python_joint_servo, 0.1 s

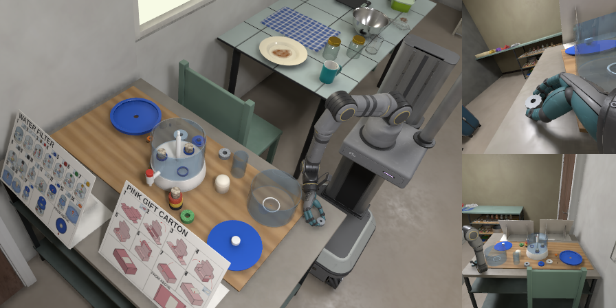R joints 34 69 2 111 110 66 -109, 449 -9 15, 19 86 -48, 98 -21 1, 27, tips 12 19 105, 20 58 105, 5 58 104. Torso joints 579. Base. Camera 1409 87 1317, -58 -32 -75, -59 80 11
arm.servo_j([0.594, 1.204, 0.035, 1.931, 1.920, 1.149, -1.902])
arm.gripper.move(0.027)
arm.move_thumb(0.012, 0.019, 0.105)
arm.move_index(0.020, 0.058, 0.105)
arm.move_middle(0.005, 0.058, 0.104)
torso.move(0.579)
base.move(0.000, 0.000, 0.000)

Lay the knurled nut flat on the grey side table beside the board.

arm.servo_j([0.593, 1.194, 0.036, 1.940, 1.928, 1.141, -1.901])
arm.gripper.move(0.029)
arm.move_thumb(0.012, 0.018, 0.104)
arm.move_index(0.020, 0.060, 0.105)
arm.move_middle(0.005, 0.060, 0.104)
